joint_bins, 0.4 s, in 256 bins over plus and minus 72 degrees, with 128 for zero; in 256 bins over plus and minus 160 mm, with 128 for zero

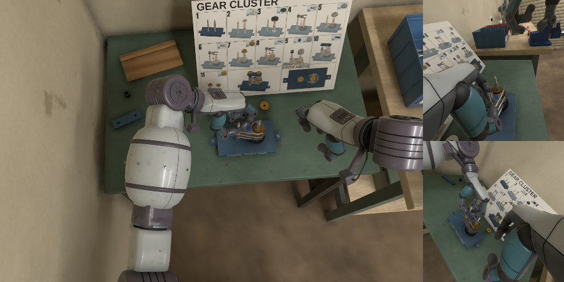R joints 82 58 -87 127 47 -66 59, 575 -149 1059, -1 0 -100, 96 29 -1, 20, tips 25 30 134, 26 86 135, 8 54 93. L joints 48 14 -29 71 76 -88 -37, 686 -3 937, -36 -21 -91, -31 95 -9, 2, tips 25 -41 133, 28 -72 135, 9 -56 78. Torso joints 569. Camera 369 153 1849, 32 -8 -95, -26 -97 -1

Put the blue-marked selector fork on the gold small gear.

128 128 128 128 128 128 128 44 128 128 128 128 128 128 128 128 128 128 128 128 128 128 128 128 8 126 138 131 127 117 134 128 128 128 128
